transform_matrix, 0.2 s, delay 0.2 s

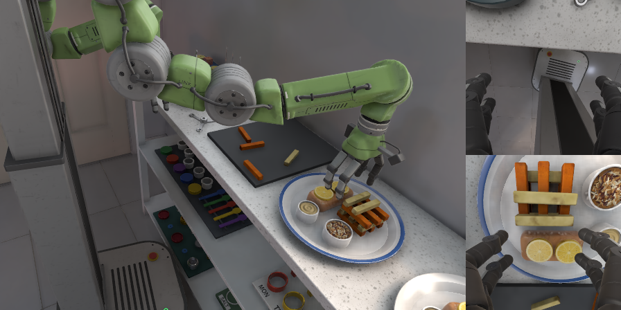R 553 -361 79, 0 0 -100, -98 -18 0, 88, tips 19 -52 147, 18 52 147, -18 51 147, -18 -51 147. L 184 187 70, 0 0 -100, 22 -98 0, 126, tips 18 74 147, 18 -74 147, -18 -74 147, -18 74 147. Base. Camera 30 -806 565, 35 74 -58, 93 -37 9
right matrix: 0.182 -0.983 0.003 0.553 -0.983 -0.182 0.003 -0.361 -0.002 -0.004 -1.000 0.079; gripper: 0.088; thumb: 0.019 -0.052 0.147; index: 0.018 0.052 0.147; middle: -0.018 0.051 0.147; ring: -0.018 -0.051 0.147
left matrix: 0.975 0.220 0.002 0.184 0.220 -0.975 0.003 0.187 0.003 -0.002 -1.000 0.070; gripper: 0.126; thumb: 0.018 0.074 0.147; index: 0.018 -0.074 0.147; middle: -0.018 -0.074 0.147; ring: -0.018 0.074 0.147
base: 0.000 0.000 0.000

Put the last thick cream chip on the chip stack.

right matrix: 0.419 -0.908 -0.005 0.539 -0.908 -0.419 0.003 -0.264 -0.005 0.003 -1.000 0.070; index: 0.018 0.051 0.146; middle: -0.018 0.052 0.147
left matrix: 0.975 0.220 0.003 0.184 0.220 -0.975 0.001 0.188 0.003 0.000 -1.000 0.070
